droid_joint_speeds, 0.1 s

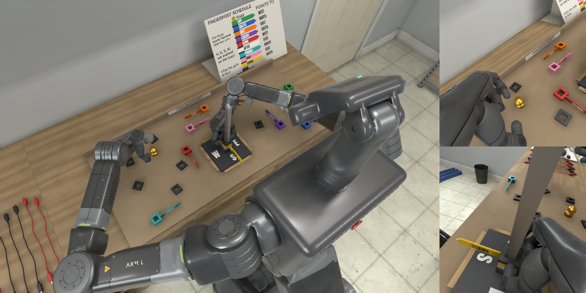R joints 50 23 -55 76 95 -86 -41, 402 -46 73, -44 2 -90, 2 100 2, 18, tips 17 24 107, 17 68 108, 6 45 63, -10 43 56, -22 42 51. L joints 58 64 -61 106 79 -52 24, 479 233 171, -10 -30 -95, -95 32 0, 25, tips 16 -19 107, 16 -74 108, 6 -44 74, -9 -40 66, -21 -39 60. Torso joints 341. Base. Camera -76 328 1004, 43 -31 -85, -57 -82 1

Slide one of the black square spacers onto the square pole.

[0.02, -0.01, 0.01, -0.03, 0.01, -0.02, -0.01, 0.79, 0.000, 0.000, 0.000, 0.002, 0.013, 0.000, 0.000, 0.000, 0.000, 0.000, 0.000, 0.000, 0.000, 0.000, 0.000, -0.08, -0.67, -0.12, -0.35, -0.73, 0.09, 0.78, 0.74, 0.000, 0.000, 0.000, 0.000, 0.000, 0.000, 0.000, 0.000, 0.000, 0.000, 0.000, 0.000, 0.000, 0.000, 0.000, 0.000, 0.000, 0.000, 0.00]
